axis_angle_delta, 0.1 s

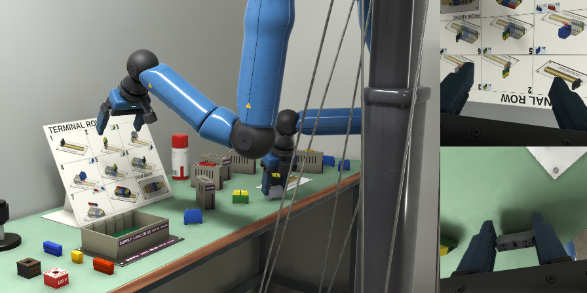R 294 -173 33, 29 -18 -94, -52 -85 0, 46. L 532 216 248, 63 -23 -74, 34 94 0, 94. Base. Camera -564 1248 490, 59 -79 -20, -80 -60 0

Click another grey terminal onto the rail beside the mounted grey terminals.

right position: 0.1 -0.5 1.2; rotation: -0.03 -0.17 -0.99 4.1; gripper: 3.6
left position: 0.0 0.0 0.0
base: 0.0 0.0 0.0
